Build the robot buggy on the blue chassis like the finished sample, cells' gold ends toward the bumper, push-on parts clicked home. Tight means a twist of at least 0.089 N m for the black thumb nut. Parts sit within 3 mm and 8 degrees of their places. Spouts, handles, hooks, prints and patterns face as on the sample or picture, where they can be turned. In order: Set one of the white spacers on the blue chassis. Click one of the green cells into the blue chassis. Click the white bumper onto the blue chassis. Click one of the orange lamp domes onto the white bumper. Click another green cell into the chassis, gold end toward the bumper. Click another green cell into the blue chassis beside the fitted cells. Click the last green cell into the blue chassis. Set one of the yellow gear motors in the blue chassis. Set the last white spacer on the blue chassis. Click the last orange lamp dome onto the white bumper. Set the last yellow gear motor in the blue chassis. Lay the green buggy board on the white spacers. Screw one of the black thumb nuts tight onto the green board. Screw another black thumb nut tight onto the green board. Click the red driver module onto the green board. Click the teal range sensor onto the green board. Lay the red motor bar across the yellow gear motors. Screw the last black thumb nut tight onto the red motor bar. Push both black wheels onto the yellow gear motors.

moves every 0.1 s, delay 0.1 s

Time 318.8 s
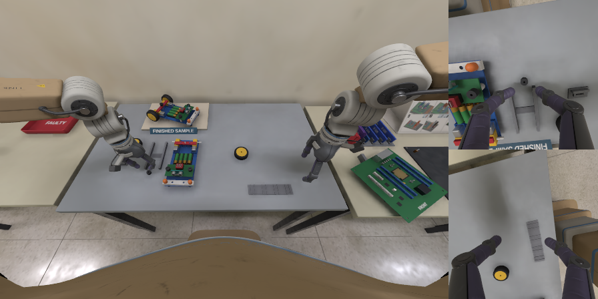C555 R568605310500600500476500403075t500454646i500545646e612512290 L424625318500600500400500505032t500527646i500478647e389528288 E500554

L500508499t500496500i500501500
L500502499500500500500t500497499i500504499
Lt500497500i500498500
Li500498500
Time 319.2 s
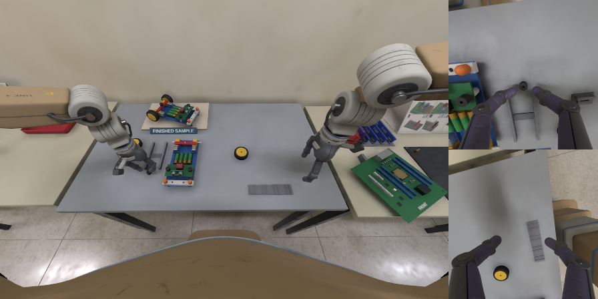C555 R568605310500600500476500403075t500454646i500545646e612512290 L423629318500600500400500504024t500522646i500482646e389532289 E500554

hold
hold
L501498500
L502498500
hold
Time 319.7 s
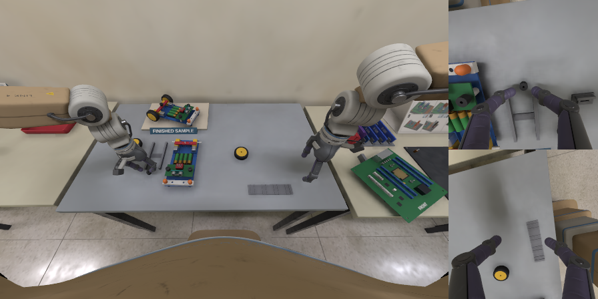C555 R568605310500600500476500403075t500454646i500545646e612512290 L424629318500600500400500504026t500522646i500480646e389532289 E500554

hold
hold
Rt500506500i500494500 L499504499
L497509499
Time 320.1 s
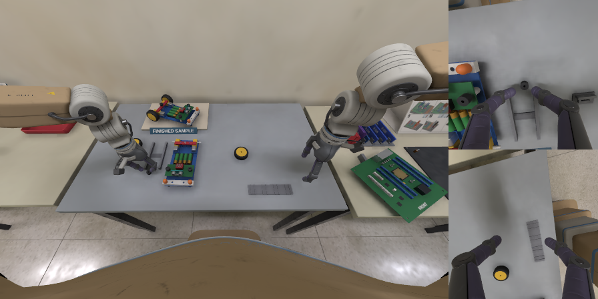C555 R568605310500600500476500403073t500455646i500545646e612512290 L424630318500600500400500505026t500522646i500480646e389532289 E500554

L498511499
Rt500505500i500495500 L499510499t500496500i500504500
Rt500505500i500495500 L500507499
Ri500495500 Lt500496500
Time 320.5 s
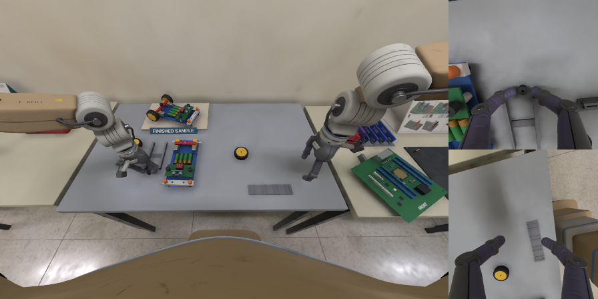C555 R568605310500600500476500403061t500461646i500539646e612512290 L423634318500600500400500505022t500520646i500481646e389534289 E500554

Rt500505500i500495500 Lt500496500i500504500
Rt500505500i500495500 Lt500496500i500504500
Ri500495500 Lt500496500
Rt500504500i500495500 Lt500500501i500501500
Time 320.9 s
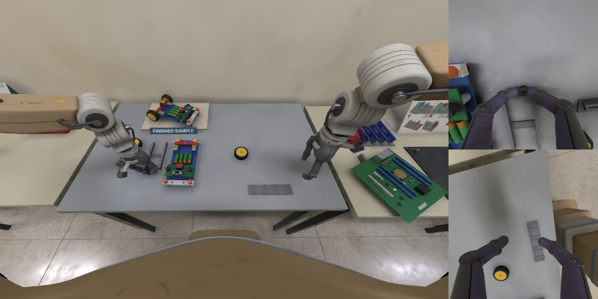C555 R568605310500600500476500403049t500467646i500533646e612512290 L423634318500600500400500505014t500516646i500485646e390535289 E500554

Rt500505500i500495500 Lt500493497i500511495
Ri500496500 Lt500485493i500523489
Rt500504500i500495500 Lt500479489i500529484
Rt500504500i500496500 Li500528485
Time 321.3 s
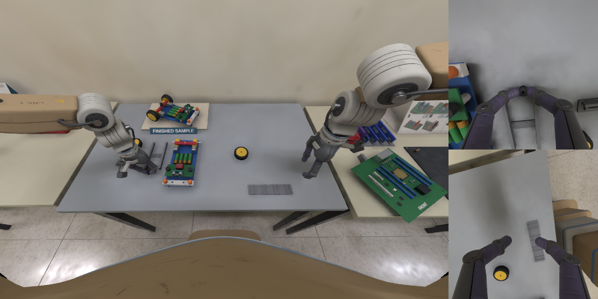C555 R568605310500600500476500403038t500473646i500527646e612512290 L423634318500600500400500505010t500514645i500487645e390535289 E500554

Rt500504500i500496500 Li500528485
R499499499t500504500i500496500 L501499499t500481491
R491500499t500504500i500496500
R480500500501500501500t500504500i500496500 L500497499
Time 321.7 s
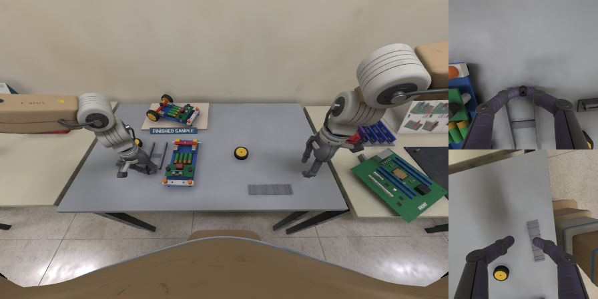C555 R567605311500600500476500403029t500477646i500523646e612512290 L423635318500600500400500505010t500513645i500487645e390535289 E500554

R468501501502500504500t500504500i500496500 L501490500
R457503502502501508500t500504500i500496500 L504482503500498500500
R451504502503501511500t500504500i500496500 L512478509500489500500
R450503502504501513500t500504500i500496500 L519478515500478500500
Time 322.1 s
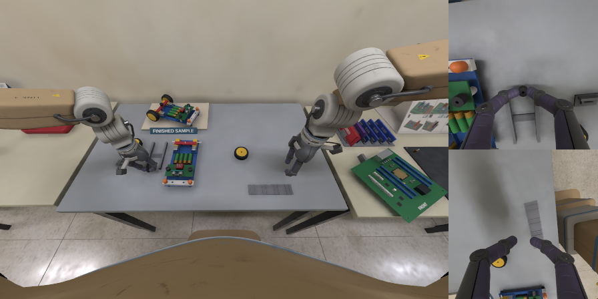C555 R549607312490599503475501403019t500483646i500518646e603515296 L426629321500600500400500498010t500513645i500487645e391532290 E500554

R450503502505501514500t500504500i500496500e486513509 L523482518500469500500
R449504503505501515500t500504500i500496500e488513508 L523487518500464500500e526497514
R449504503505501515500t500504500i500496500 L522490517500462500500e527495514
R450504502505501514500t500503500i500496500 L521491517500462500500e528494513
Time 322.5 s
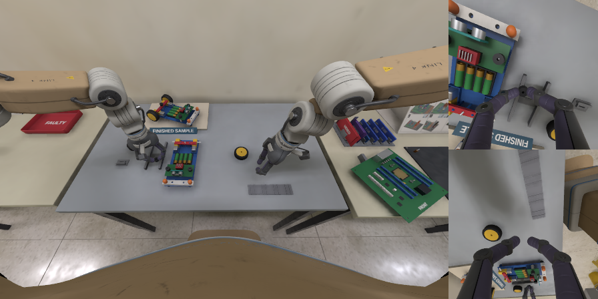C555 R529609313473596509473501404011t500487646i500514646e598519299 L434623328500600499411500455010t500513645i500487645e398530294 E500554

R449503502505501515500t500499500i500499500 L522491518501461499500e529495511
R450504502504501515500t500505498i500492497 L522491517501462500500e528498510
R450504502504501515500t500501500i500498500 L522492517501462500500e530498509
R449505502505501515500t500507497i500490496 L522492518500462500500e533501509
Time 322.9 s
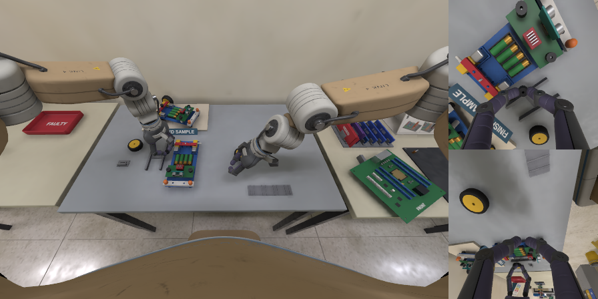C555 R506612314453587514472501404002t500490645i500509645e590527302 L443621336500600500450500413010t500513645i500487645e410528299 E500554

R449503504505501515500t500513494i500482491 L522489518500462500500e536499507
R452505503504501514500t500502500i500497499 L521492516501464500500e535499505
R457506502504501511500t500502500i500496499 L521494517501469500500
R463507501503501509500t500497501i500502501 L520498516501476500500
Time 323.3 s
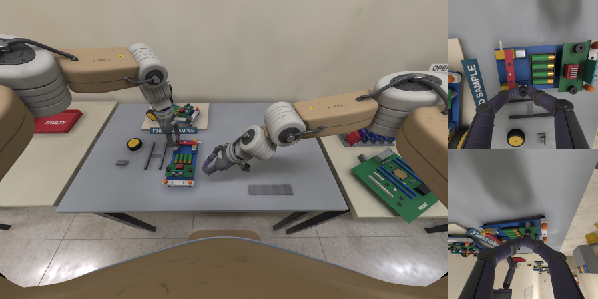C555 R483613315437575520470500405000t500493645i500506644e581539304 L453617345500600500504500400010t500513645i500487645e424527302 E500554

R474507501502501506500t500497501i500504502 L515505511501487500500
R484506501i500503502 L509509505501496500500
R488507500501500501500t500499501 L503505501
R490509500501500501500 L500501499
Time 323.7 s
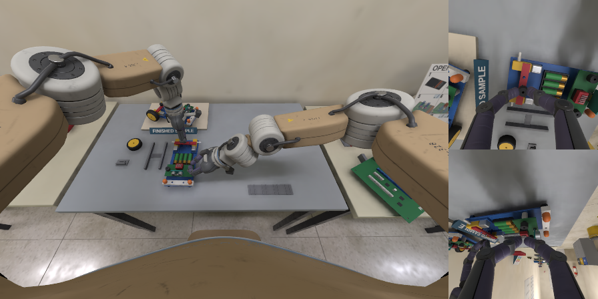C555 R472616316432570522469500405003t500490646i500509646e573547303 L458619350500600500522500402010t500513645i500487645e438532302 E500554

R494511500
R498511499 L500499497500500500500
R500508499
R500505499
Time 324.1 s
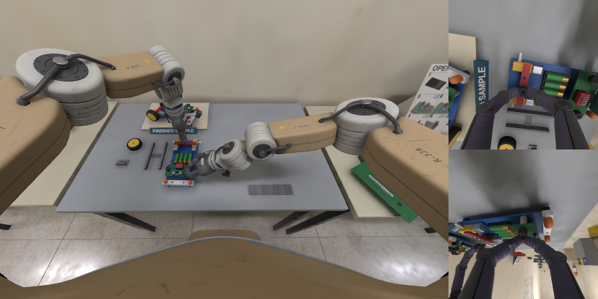C555 R470621316432570522470500405003t500490646i500509647e570551302 L459619350500600500521500402010t500513645i500487645e439532302 E500554

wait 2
R501501499
hold
L499499497
L498499496
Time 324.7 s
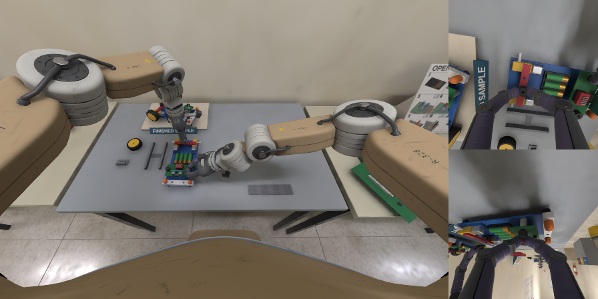C555 R469622317431569522469500405003t500490646i500509647e570552302 L458620350500600500521500402010t500513645i500487645e439532303 E500554

hold
L500498497
hold
Rt500499501
L499499498
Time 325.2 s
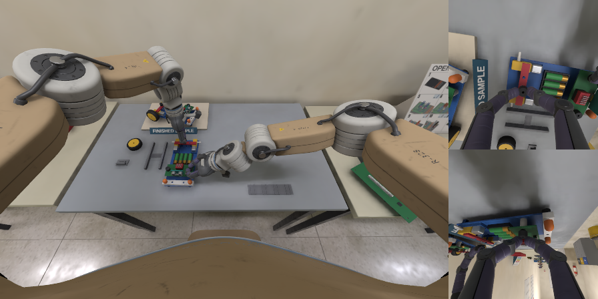C555 R469622317431569522469500405002t500490646i500509647e570552302 L458620350500600500521500402010t500513645i500487645e437532303 E500554

L499500499
L499501499
Rt500498500i500500499 L499502498
L499502498
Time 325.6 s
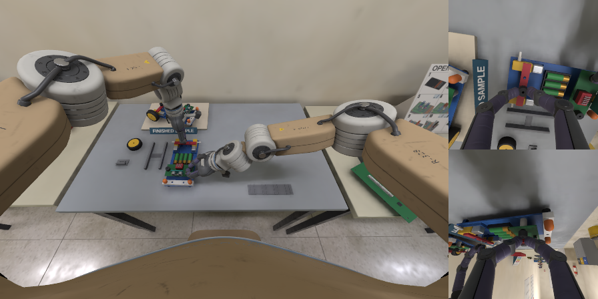C555 R469622317431569522469500405003t500490646i500509647e570552302 L458621350500600500521500402010t500513645i500487645e438533303 E500554

L499502498
L500502497
Rt500499500 L500503497
Rt500506498i500491497
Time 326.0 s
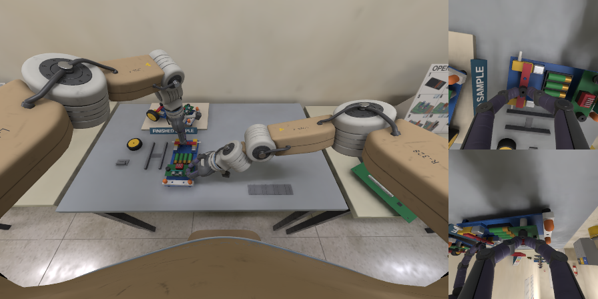C555 R469622317431569522469500405003t500490645i500510646e570552302 L458622350500600500521500402010t500513645i500487645e439534303 E500554

Rt500511495i500483492 L500500497
Rt500515493i500477488
Rt500512494i500480490
R501500499t500510495i500483491
R501501499t500508496i500486493 Lt500483492i500526487
Rt500507497i500488494 Li500525488
R501502499i500489495 L500500497500512499500t500484493i500524489
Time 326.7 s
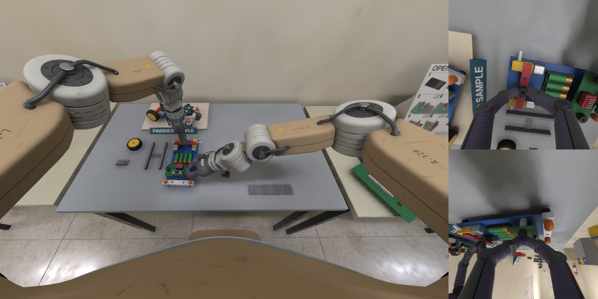C555 R469622317431569522469500405000t500492645i500508645e570552302 L458622350500600500521500402010t500513645i500487645e439534303 E500554

Rt500506497 L500500498500534499500t500485493i500523489
Ri500490495 L499500498500550500500
L500500498500556500500i500523490
L500500498500557500500t500486494i500522490
